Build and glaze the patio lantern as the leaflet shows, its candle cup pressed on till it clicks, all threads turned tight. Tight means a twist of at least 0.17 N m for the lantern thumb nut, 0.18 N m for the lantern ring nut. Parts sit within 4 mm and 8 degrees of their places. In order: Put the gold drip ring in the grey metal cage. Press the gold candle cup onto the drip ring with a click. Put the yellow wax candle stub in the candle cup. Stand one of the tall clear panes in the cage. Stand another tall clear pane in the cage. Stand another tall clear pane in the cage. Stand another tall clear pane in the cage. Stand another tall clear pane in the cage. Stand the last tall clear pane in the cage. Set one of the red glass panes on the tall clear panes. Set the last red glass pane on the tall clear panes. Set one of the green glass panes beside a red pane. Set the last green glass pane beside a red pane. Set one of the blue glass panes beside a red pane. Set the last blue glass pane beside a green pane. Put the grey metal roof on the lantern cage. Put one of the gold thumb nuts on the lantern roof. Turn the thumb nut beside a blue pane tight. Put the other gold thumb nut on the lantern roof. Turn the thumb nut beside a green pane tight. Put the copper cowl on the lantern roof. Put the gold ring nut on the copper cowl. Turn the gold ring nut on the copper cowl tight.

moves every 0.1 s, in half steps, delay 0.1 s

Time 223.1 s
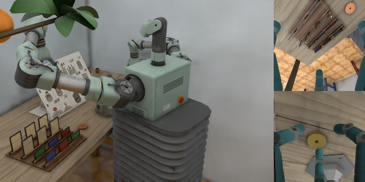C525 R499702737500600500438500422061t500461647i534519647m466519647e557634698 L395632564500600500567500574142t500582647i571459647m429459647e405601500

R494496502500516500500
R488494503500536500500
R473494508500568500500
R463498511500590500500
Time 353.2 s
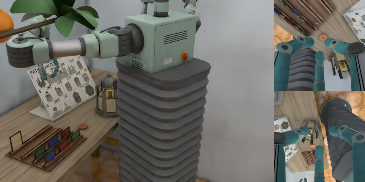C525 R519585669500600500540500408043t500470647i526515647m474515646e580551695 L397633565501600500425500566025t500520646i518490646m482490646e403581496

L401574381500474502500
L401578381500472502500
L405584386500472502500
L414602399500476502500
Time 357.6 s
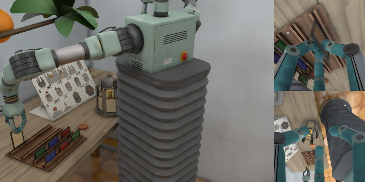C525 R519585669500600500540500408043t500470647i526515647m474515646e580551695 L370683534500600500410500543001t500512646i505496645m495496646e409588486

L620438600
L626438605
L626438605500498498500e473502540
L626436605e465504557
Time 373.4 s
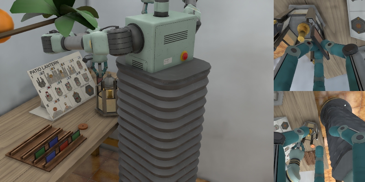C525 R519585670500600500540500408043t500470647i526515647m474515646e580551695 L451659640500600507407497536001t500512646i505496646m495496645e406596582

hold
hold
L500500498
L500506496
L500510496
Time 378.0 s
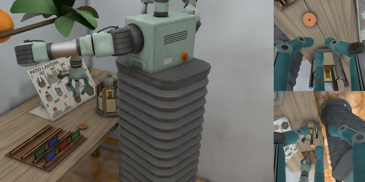C525 R519585669500600500540500408043t500470647i526515647m474515646e580551695 L427667591500600501408500539025t500520646i518490647m483490646e394594530

L480552330498504500500
L488558332
L492562333500504502500
L494562335
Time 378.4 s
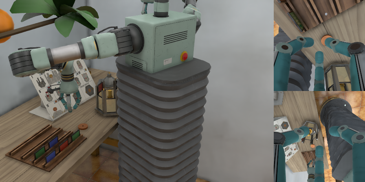C525 R519585669500600500540500408043t500470647i526515647m474515646e580551695 L422674565501600500409501541025t500520646i518490647m483490646e401593501

L495560339500504502500
L496556349
L498552383
L498548422
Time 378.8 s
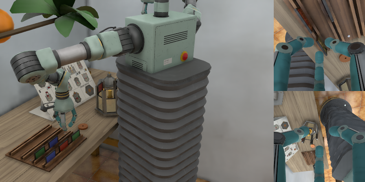C525 R519585669500600500540500408043t500470647i526515647m474515646e579551695 L421684540500600500409500543025t500520646i518490647m483490646e413587481

L501534460
hold
hold
hold
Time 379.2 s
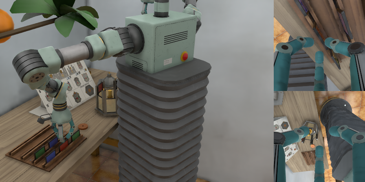C525 R519585669500600500540500408043t500470647i526515647m474515646e579551695 L420691530500600500410500543025t500520646i518490647m483490646e416586477

hold
hold
hold
L502498502
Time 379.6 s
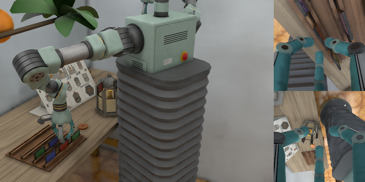C525 R519585669500600500540500408043t500470647i526515647m474515646e579551695 L420691530500600500410500543025t500520646i518490647m483490646e416586477

L504498504
hold
hold
hold
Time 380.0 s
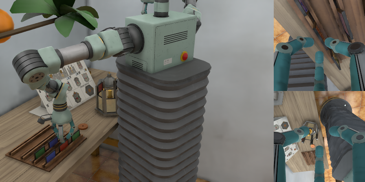C525 R519585669500600500540500408043t500470647i526515647m474515646e579551695 L421691530500600500410500543025t500520646i518490647m483490646e416586478

hold
L502514498
L502530498t500496500i496502500m503502500
L502544500t500495500i496503500m504502500
L502544500t500495500i496503500m504502500
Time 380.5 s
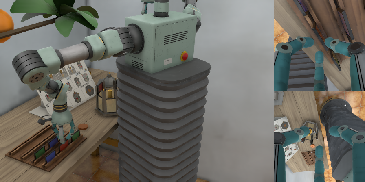C525 R519585669500600500540500408043t500470647i526515647m474515646e579551695 L421693530500600500410500543024t500520646i517490647m483490646e415587478

L502532500t500495500i495503500m504502500
Lt500495500i495503500m504502500
Lt500495500i495503500m504503500
Lt500501500i499500500m504503500
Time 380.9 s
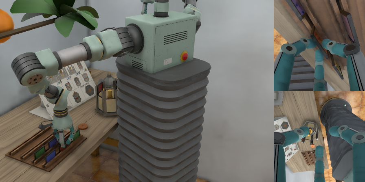C525 R519585669500600500540500408043t500470647i526515647m474515646e579551695 L420699530500600500410500543012t500513647i512493647m488493647e413590482

Lt500501500m505503500
Lm505503499
Lm506504499
Lt500496498i495503497m505504497
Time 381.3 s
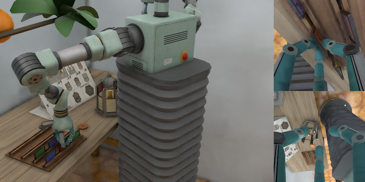C525 R519585669500600500540500408043t500470647i526515647m474515646e579551695 L421699530500600500410500543009t500514647i511493647m491494647e413590482

Lt500487494i485509491m514509490
Lt500480489i477514484m522514482
L502494500t500478487i477514483m524515480
L502476500
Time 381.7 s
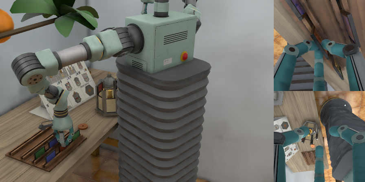C525 R519585669500600500540500408043t500470647i526515647m474515646e579551695 L421699530500600500410500543002t500513646i506496645m495496646e413590482

L502454500i478513483
L502430502
L501414510
L499406540
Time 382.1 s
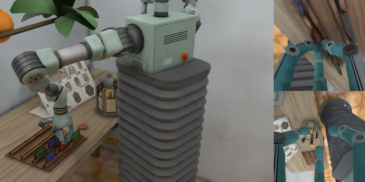C525 R519585669500600500540500408043t500470647i526515647m474515646e579551695 L420696531500600500410500543001t500512646i506496644m495496646e414587479

L494400574
L489396605500498500500
L486392625
L487390635e434518593
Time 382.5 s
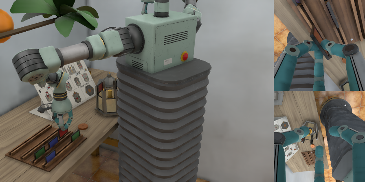C525 R519585669500600500540500408043t500470647i526515647m474515646e579551695 L420680539500600500409500542001t500512646i506496644m495496646e415585479

L490390640500498500500e429510613
L506396643500498500500e423500632
L526404647500496500500e425500654
L554424645502496500500e432500671
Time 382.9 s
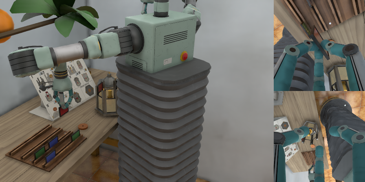C525 R519585669500600500540500408043t500470647i526515647m474515646e579551695 L418663560500600500409500541001t500512646i506496644m495496646e405587493

L581442643
L607466633504498500500
L624484627506498500500
L635496617506496498500
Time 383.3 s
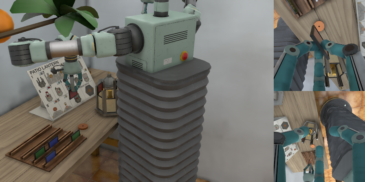C525 R519585669500600500540500408043t500470647i526515647m474515646e579551695 L425654580500600501408500540001t500512646i506496644m495496646e395588521

L639500614506496498500
L641502612
L643504612506498498500
L643504612506498500500e571528705
